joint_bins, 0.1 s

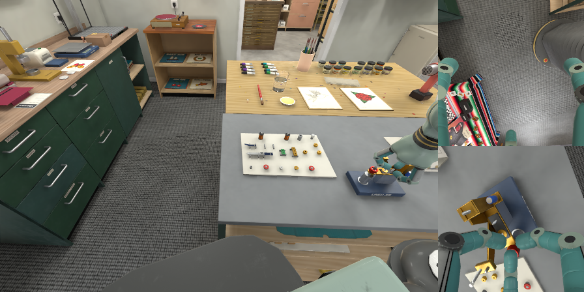R joints 67 107 -76 111 107 -90 -66, 266 -635 114, 9 -22 -97, -16 96 -23, 14, tips 0 -15 132, 13 8 132, -13 7 133. L joints 3 135 5 100 -79 109 -115, 336 442 398, 0 0 -100, 0 -100 0, 142, tips 0 82 147, 71 -41 147, -71 -41 147. Torso joints 409. Base. Head -18 45. Camera 100 -26 566, 67 -22 -71, -31 -95 0

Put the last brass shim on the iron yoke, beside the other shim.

129 122 134 131 135 117 135 29 128 128 128 128 128 128 128 128 128 128 128 128 128 128 127 129 255 128 128 128 128 128 128 128 128 128 129 128 128 128 128 128
